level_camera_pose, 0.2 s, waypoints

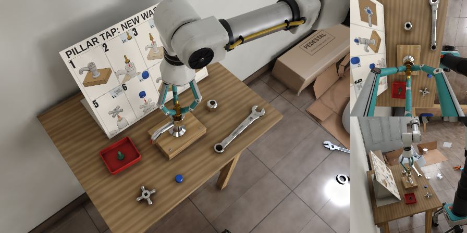R 4 645 432, 0 100 0, 18 0 -98, 14, tips 0 -14 199, 12 6 199, -11 6 199. Base. Camera 1633, 0 85 53, 100 0 0
R501661358500600500518500402014t500500500i500500500m500500500 B500500500

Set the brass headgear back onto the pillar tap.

R501664358500600500520500402000t500511497i486492494m515489493
